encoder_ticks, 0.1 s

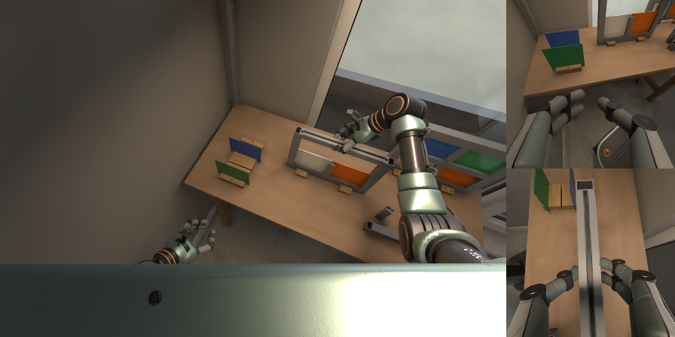R joints 22 20 77 43 -89 22, 575 -292 1040, 20 39 -90, 91 -42 2, 23, tips 0 -22 144, 12 19 146, -12 19 146. L joints -47 3 118 51 -35 20, 297 142 975, 64 -45 -62, -62 -78 -7, 18, tips 0 18 145, 12 -17 146, -12 -17 146. Torso joints 940. Base. Head 0 61. Camera 118 -1 1684, 48 0 -87, 0 -100 0
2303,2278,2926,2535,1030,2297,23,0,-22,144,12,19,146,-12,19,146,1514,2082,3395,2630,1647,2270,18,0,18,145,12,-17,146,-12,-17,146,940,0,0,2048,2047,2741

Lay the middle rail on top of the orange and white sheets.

2302,2280,2932,2536,1027,2300,8,0,12,127,12,-9,133,-12,-8,133,1513,2082,3395,2631,1647,2269,18,0,18,145,12,-17,146,-12,-17,146,940,0,0,2048,2047,2741
